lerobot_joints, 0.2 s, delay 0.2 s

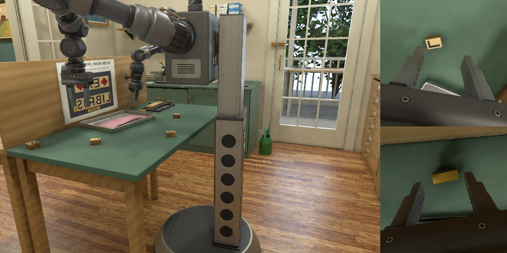R joints 89 49 -107 91 -65 -7 130, 567 -393 60, 17 0 -99, 2 -100 0, 55. L joints 120 46 -125 126 -68 8 76, 431 320 183, 0 0 -100, 100 1 0, 51. Torso joints 741. Base. Camera -250 1198 384, 26 -93 -28, -96 -26 -1
{"right_j1.pos": 89.2, "right_j2.pos": 49.1, "right_j3.pos": -107.3, "right_j4.pos": 91.0, "right_j5.pos": -64.6, "right_j6.pos": -7.2, "right_j7.pos": 130.4, "right_grip.pos": 50, "left_j1.pos": 119.6, "left_j2.pos": 45.9, "left_j3.pos": -125.2, "left_j4.pos": 126.4, "left_j5.pos": -67.8, "left_j6.pos": 8.4, "left_j7.pos": 76.3, "left_grip.pos": 46, "t1.pos": 741.3, "forward.pos": 0.0, "left.pos": 0.0, "turn_left.pos": 0.0}

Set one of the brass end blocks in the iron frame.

{"right_j1.pos": 87.9, "right_j2.pos": 48.8, "right_j3.pos": -107.4, "right_j4.pos": 89.7, "right_j5.pos": -63.3, "right_j6.pos": -7.6, "right_j7.pos": 129.4, "right_grip.pos": 50, "left_j1.pos": 119.6, "left_j2.pos": 45.8, "left_j3.pos": -125.2, "left_j4.pos": 126.4, "left_j5.pos": -67.8, "left_j6.pos": 8.5, "left_j7.pos": 76.3, "left_grip.pos": 46, "t1.pos": 741.3, "forward.pos": 0.0, "left.pos": 0.0, "turn_left.pos": 0.0}
